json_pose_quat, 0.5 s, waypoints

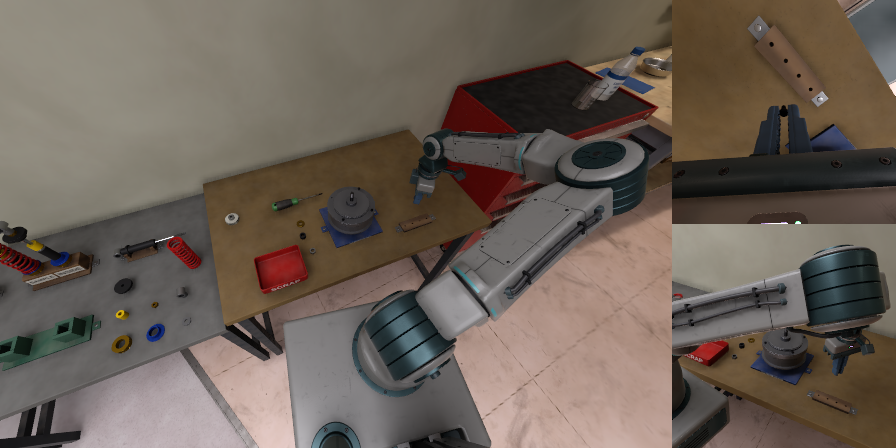R 492 -257 115, 0 2 -100, -89 46 1, 8. Base. Head -12 55. Camera -7 134 796, 55 -12 -82, -22 -98 0
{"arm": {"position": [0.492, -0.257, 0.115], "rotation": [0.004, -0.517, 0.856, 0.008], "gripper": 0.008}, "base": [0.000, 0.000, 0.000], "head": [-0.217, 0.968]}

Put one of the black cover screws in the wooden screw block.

{"arm": {"position": [0.478, -0.308, 0.050], "rotation": [0.005, -0.531, 0.848, 0.004], "gripper": 0.001}, "head": [-0.216, 0.968]}
